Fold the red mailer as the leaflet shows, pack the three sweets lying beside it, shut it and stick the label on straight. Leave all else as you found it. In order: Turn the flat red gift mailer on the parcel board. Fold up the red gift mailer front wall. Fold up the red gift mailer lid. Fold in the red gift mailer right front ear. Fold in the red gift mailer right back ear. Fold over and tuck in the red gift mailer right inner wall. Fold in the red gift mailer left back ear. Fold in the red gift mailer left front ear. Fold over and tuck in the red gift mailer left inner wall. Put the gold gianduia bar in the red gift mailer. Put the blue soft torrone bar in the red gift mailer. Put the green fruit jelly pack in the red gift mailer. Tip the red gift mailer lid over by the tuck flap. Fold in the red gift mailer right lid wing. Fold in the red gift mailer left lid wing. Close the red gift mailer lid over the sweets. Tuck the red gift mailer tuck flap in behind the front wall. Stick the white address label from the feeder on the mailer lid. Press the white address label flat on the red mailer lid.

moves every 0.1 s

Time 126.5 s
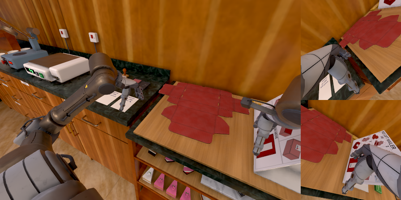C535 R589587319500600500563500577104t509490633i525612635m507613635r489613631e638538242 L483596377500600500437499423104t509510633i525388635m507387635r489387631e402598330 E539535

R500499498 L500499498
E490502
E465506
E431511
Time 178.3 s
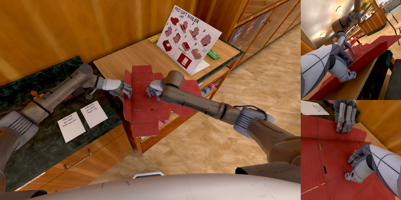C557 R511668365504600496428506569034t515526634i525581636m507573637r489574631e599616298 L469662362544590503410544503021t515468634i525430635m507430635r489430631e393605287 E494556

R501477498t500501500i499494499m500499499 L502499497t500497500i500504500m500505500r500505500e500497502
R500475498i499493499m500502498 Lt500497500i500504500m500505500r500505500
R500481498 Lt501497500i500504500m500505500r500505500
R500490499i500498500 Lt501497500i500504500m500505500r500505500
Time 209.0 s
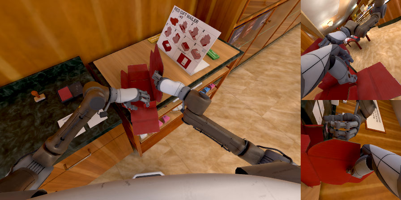C556 R514625365471530591411457486000t517543634i525553634m504560636r489566631e610629263 L492644335537593509410538478045t514480634i525419635m506418636r488418631e403630259 E494556

Rt506543475
Rt506543475
Rt506543475 L498501496502499501500t500502500i500498501m500499500r500498501
Rt506543475 L491507477509495506500t499505499i500495500m500495499r500495501
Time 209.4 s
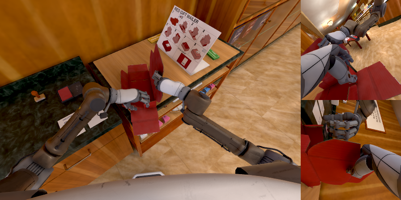C556 R514625365471530591411457486000t517543634i525553634m504560636r489566631e611629262 L492645335536593510410537478046t513480634i525418636m506418636r488418631e403630258 E494556

Rt506543475 L483512457516491511500t499508500i500492500m500492500r500492500
Rt506543475 L479514446520490514500t498510500i500490500m500490500r500490500e504516414
Rt506543475 L479516445520490514500t498510500i500489500m500489500r500489500e514511404
Rt506543475 L484521448519490513500t498511500i500489500m500489500r500489500
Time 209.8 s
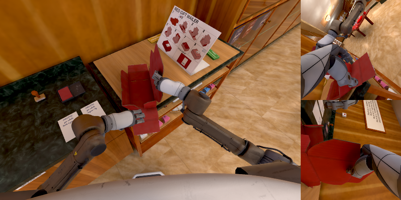C556 R514625365471530591411457486000t517543634i525553634m504560636r489566631e611629263 L483652314513590542407526473072t511493634i525405636m506405635r488404632e405636225 E494556

Rt506543475 L490526451518490513500t498511500i500490500m500489500r500489500
Rt506543475 L498533455516491512500t498511500i500490500m500490500r500490500
Rt506543475 L504539459514493510500t499508499i500492500m500492500r500492500
Rt506543475 L506540469510495507500
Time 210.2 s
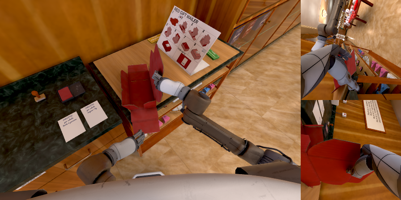C556 R514625366471529591411457486000t517543634i525553634m504560636r489566631e610629263 L481666296494579561408519467097t509506634i525392636m506392635r488392632e419632187 E494556

Rt506543475 L504539480506497505500
Rt506543475 L501537491503498503500
Rt506543475 L499534499
Rt506543475 L498527506
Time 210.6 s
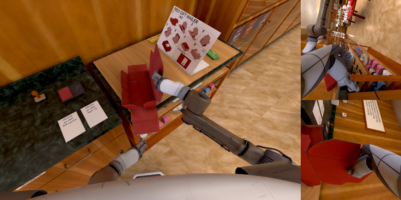C556 R514625366471530591411457486000t517543634i525553634m504560636r489565631e610629263 L482679293490576564408517465099t509507633i525391636m506391635r488391632e428629177 E494556

Rt506543475 L498518511
Rt506543475 L497504513
Rt506543475 L497492515
Rt506543475 L497480512e496504509
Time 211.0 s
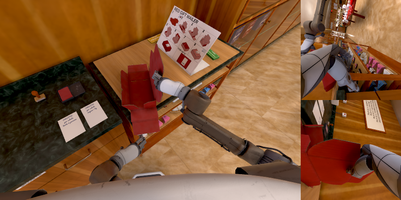C556 R514625365471530591411457486000t517543634i525553634m504560636r489565631e610629263 L481682298490576564408517465099t509507633i525391636m506391635r488391632e427632183 E494556

Rt506543475 L498471509e496503506
Rt506543475 L498466509e494503508
Rt506543475 L497465513500501500500r499500499e491505514
Rt506543475 L494467519500503500500e483507525
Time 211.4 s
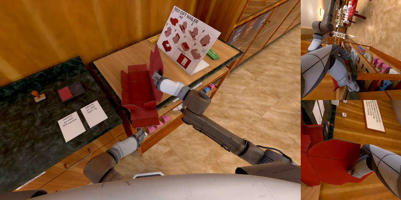C556 R514625366471529591411457486000t517543634i525553634m504560636r489566631e610629263 L480667304491576564407517467099t509507633i525391636m506391635r489392631e424633187 E494556

Rt506543475 L492471524500505499500e474508535
Rt506543475 L490477529499507499500r499499500
Rt506543475 L489483532498509499500r499499500
Rt506543475 L488491536496512498500
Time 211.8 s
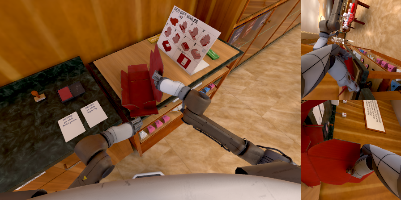C556 R514625365471530591411457486000t517543634i525553634m504560636r489565631e611629263 L477658316499577563404517478099t509507633i525391636m506391635r489390631e409635206 E494556

Rt506543475 L487496538493514497500r499500501
Rt506543475 L486498537490516495500
Rt506543475 L487499535487518494500e439455584
Rt506543475 L488499532484519493500e448445584
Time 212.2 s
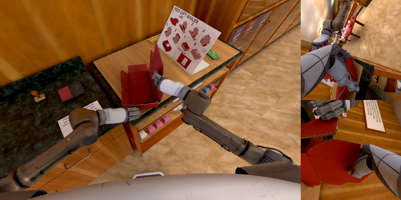C556 R514625365471530591411457486000t517543634i525553634m504560636r489566631e611629263 L473658330519585549402522499099t509507633i525391636m506391635r489389631e384623238 E494556

Rt506543475 L488499530482518492500r499501500e463442582
Rt506543475 L490497528480517493500e482451573
Rt506543475 L493495525479517493500r499502500
Rt506543475 L498493521480516493500
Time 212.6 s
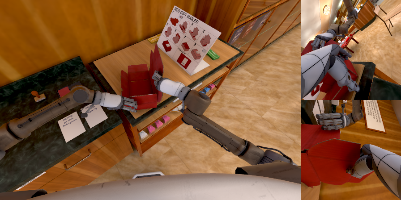C556 R514625365471530591411457486000t517543634i525553634m504560636r489566631e611629263 L471657339537592516407534516099t509507633i525391636m506391635r489390631e376604268 E494556

Rt506543475 L503493518483513494500r499503501
Rt506543475 L509494513487509496500
Rt506543475 L514495509492505498500
Rt506543475 L516497507495502500500r498500500
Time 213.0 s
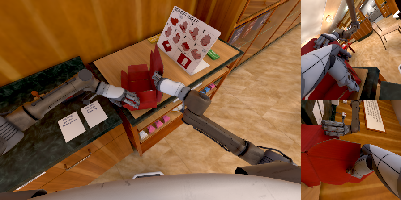C556 R514625365471530591411457486000t517543634i525553634m504560636r489566631e611629262 L475655343542591497412542522099t509507633i525391636m506391635r490392632e384603282 E494556

Rt506543475 L517498506496501501500
Rt506543475 L518498506496500501500r497499500
R499509500498500501500t506543475 L518497507497500500500
Rt506543475 L515495509497497500500r497499500
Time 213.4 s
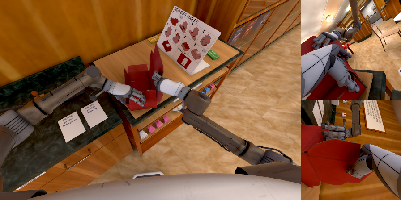C556 R514625365471530591411457486000t517543634i525553634m504560636r489566631e611629263 L482653345542591492412542521100t509508633i525391636m506391635r489391632e390603288 E494556

Rt506543475 L510494513498493500500
Rt506543475 L505497517499488501500t500498501
Rt506543475 L502501520500484501500e497499499
Rt506543475 L500508518500482503500t500497501
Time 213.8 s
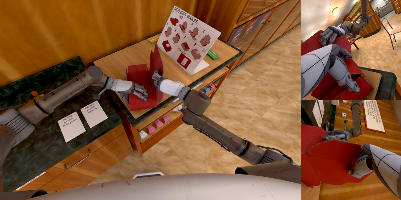C556 R514625365471530591411457486000t517543634i525553634m504560636r489566631e611629263 L484653352541591498409541504101t509508633i525391636m506391635r489389631e390603289 E494556

Rt506543475 L499513516500482505500r497502500
Rt506543475 L497514515499484508500t500496501
Rt506543475 L494512515499486511500r499502500
Rt506543475 L493508513497486513500t500499500m499502500r502500500
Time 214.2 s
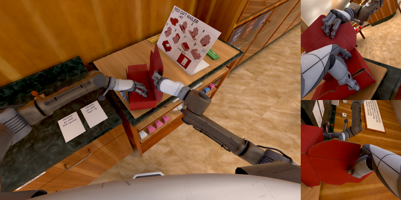C556 R514625365471530591411457486000t517543634i525553634m504560636r489566631e611629263 L483657358531595504406531486100t509505634i526389635m507389635r486391631e389601289 E494556

Rt506543475 L491506509495485513500t500495501i499505502m500503501
Rt506543475 L491504500493483512500t500502499i499504500m500502500
Rt506543475 L491504492490479511500i499505501m500501500
Rt506543475 L495503488490476506500i499505501
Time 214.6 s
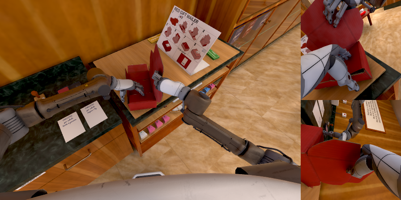C556 R514625365471530591411457486000t517543634i525553634m504560636r489566631e611629263 L478658358513599498411511455100t509506634i525388634m507391635r488391631e388600289 E494556

Rt506543475 L500502487491475502500i499506501
Rt506543475 L503502487492474499500i499507501
Rt506543475 L506502488492473497500
Rt506543475 L508501486493473495500i500505501
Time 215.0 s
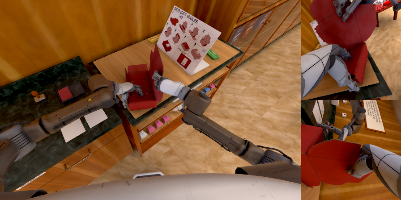C556 R514625365471530591411457485000t517543634i525553634m504560636r489566631e611629263 L481658353519598492435506424099t509506633i524392635m506391635r488391631e390611279 E494556

Rt506543475 L510500486494474495500i501504501
Rt506543475 L511500485494474495500i501504501
Rt506543475 L511499486494475495500i501503501
Rt506543475 L507500490496483496500i501502501
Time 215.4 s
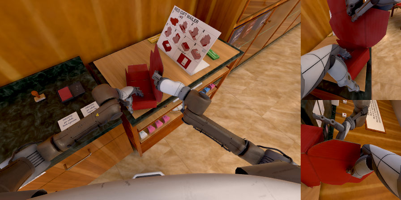C556 R514625365471530591411457486000t517543634i525553634m504560636r489566631e611629263 L486657348529595494468504405098t509506633i525394635m506389635r488391631e400625267 E494556

Rt506543475 L503501495m500502500
Rt506543475 Li500500501m500503501
Rt506543475 Lm500504501
Rt506543475
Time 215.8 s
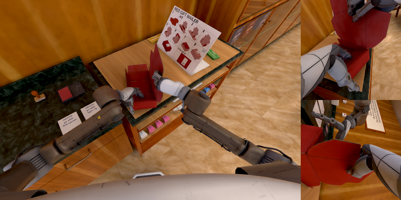C556 R514625365471530591411457486000t517543634i525553634m504560636r489566631e611629263 L486657347530595494470504405098t509506633i525393636m506390635r488391631e402628265 E494556

Rt506543475 Li500499500
Rt506543475 Lm500504500
Rt506543475 L500501499499499501500t500497500i500499499m500503500r500502500
Rt506543475 L507501498499489501500t501494500i500501499m500505500r500506500
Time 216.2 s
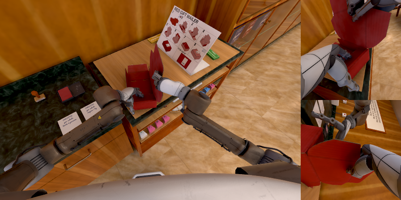C556 R514625365471530591411457485000t517543634i525553634m504560636r489566631e611629263 L487657347529595495472503404097t510504634i525392636m507391635r488392631e403628265 E494556

Rt506543475 L515500497498478501500t501494500i500502499m500506500
Rt506543475 L519500500498473500500t501494500i500504499r500506500
Rt506543475 L518501505498473501500t501494500i500505500m500506500r500506500
Rt506543475 L514502507498480501500t501493500i500506500m500501500r500502500
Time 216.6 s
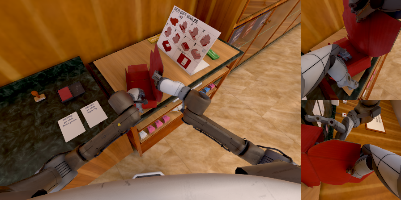C556 R514625365471530591411457486000t517543634i525553634m504560636r489566631e610629263 L494657348529596504510501400083t511496633i525398635m506396635r488398631e421637260 E494556

Rt506543475 L509503506499490501500t501494500i500506500
Rt506543475 L505503505500496501500t501494500i500506500
Rt506543475 L503503504t501495500i500506500
Rt506543475 L503503503t501495500i500506500
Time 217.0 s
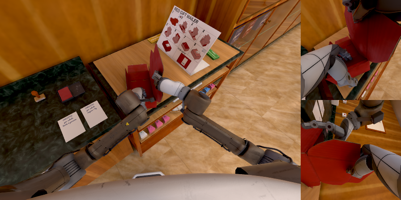C556 R514625365471530591411457486000t517543634i525553634m504560636r489566631e611629263 L497658351528596505516501401072t512489633i525406635m506395635r488397631e428638261 E494556

Rt506543475 L503503503t501495500i500506500
Rt506543475 L504502504499500501500i500501500e498497509
Rt506543475 L504502504t500497500e495495513
Rt506543475 L503503503t500497500e494495511
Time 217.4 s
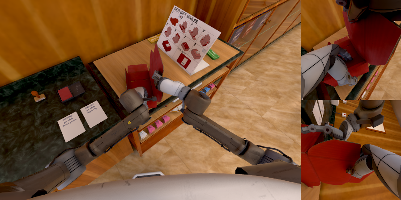C556 R514625365471530591411457486000t517543634i525553634m504560636r489566631e611629263 L498659352526596505516501401067t513484634i525408635m506395635r488398631e428636265 E494556

Rt506543475 L503503503e495495510
Rt506543475 L502502503t500498500
Rt506543475 L500502503500500501500t500498500
Rt506543475 L499502503
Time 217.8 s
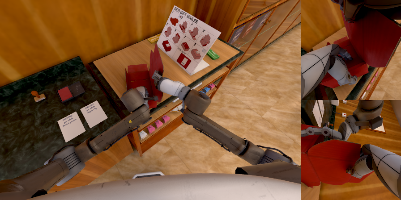C556 R514625365471530591411457486000t517543634i525553634m504560636r489566631e611629263 L499660353525597505516501401065t513482634i525407635m506395635r488398631e427635268 E494556

Rt506543475 L498503503t500498500
Rt506543475 L498505501
Rt506543475 L499507499
Rt506543475 L499507498
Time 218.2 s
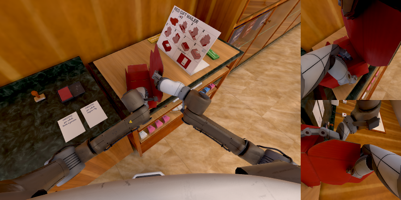C556 R514625365471530591411457486000t517543634i525553634m504560636r489566631e611629263 L499662354525597505516501401063t514481634i525407635m506395635r488398631e427635267 E494556

Rt506543475 L499507497t500499500
Rt506543475 L499507497
Rt506543475 L500506497
Rt506543475 L500506497
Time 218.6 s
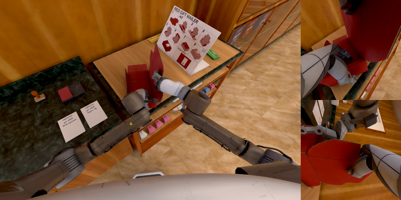C556 R514625365471530591411457486000t517543634i525553634m504560636r489566631e611629263 L499664353525597505516501401063t514480634i525407635m506395635r488398631e427636266 E494556

Rt506543475 L500506497
Rt506543475 L499505497i500503500m500502500r500502501
Rt506543475 L499504497t500496500i500505501m500503501
Rt506543475 L499503497t500496500
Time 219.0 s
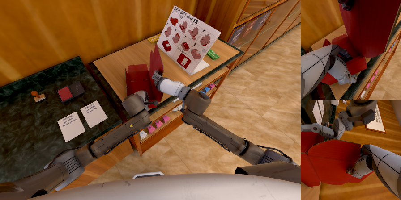C556 R514625365471530591411457486000t517543634i525553634m504560636r489566631e611629263 L499666351525597505516501401059t514478634i525409636m506397635r488400632e427637264 E494556

Rt506543475 L500502497t500496500i499505500m500502500
Rt506543475 L500502497t500497500m500502500
Rt506543475 L500502496t500498500i500505500m500502500
Rt506543475 L499501497t500498500i500505500m500502500
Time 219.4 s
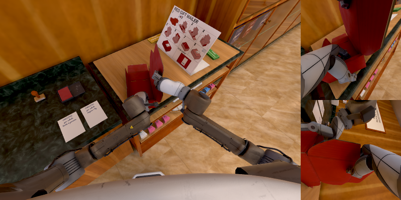C556 R514625365471530591411457486000t517543634i525553634m504560636r489566631e611629263 L500667350525597505516501401053t514475634i525411636m506399636r488400632e427637263 E494556

Rt506543475 Lt500498500i500505500m500502500
Rt506543475 Li500505500m500502500
Rt506543475 Lt500498500i500506500m500502500
Rt506543475 Lt500498499
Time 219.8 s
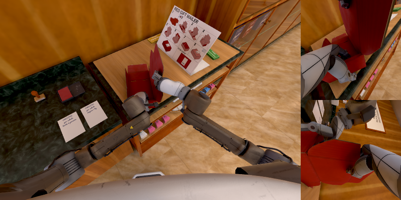C556 R514625365471530591411457486000t517543634i525553634m504560636r489566631e611629263 L500667350525597505516501401049t515473634i525413636m506402635r488400632e427637263 E494556

Rt506543475 Lt500498499i500506499m500502500
Rt506543475 Lt500498499
Rt506543475 Lt499499500m500502500
Rt506543475 Lt499499500
Rt506543475 Lt499499500i499504500
Rt506543475 L499500501t499499500m500501500
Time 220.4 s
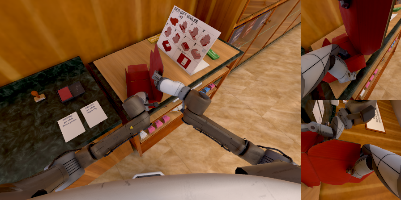C556 R514625365471530591411457486000t517543634i525553634m504560636r489566631e611629263 L500667350525597505516501401044t515470633i525415635m506404635r488400632e427637263 E494556

Rt506543475 L498499505t499499500
Rt506543475 L498499507t499499500i500504500m500501500
Rt506543475 Lt499498500i500504500m500501500
Rt506543475 L499500499t499498500m500502500
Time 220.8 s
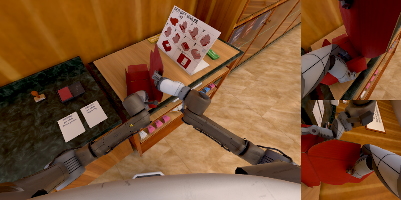C556 R514625365471530591411457486000t517543634i525553634m504560636r489566631e611629263 L499667352526597505516501401042t515470633i525419635m506405636r488400632e428636264 E494556

Rt506543475 L499500497t500496499i500503499
Rt506543475 L499500497t500495499i500505499m500503499
Rt506543475 L499500496t500495499
Rt506543475 L499500496t500495499i499506500r500501500
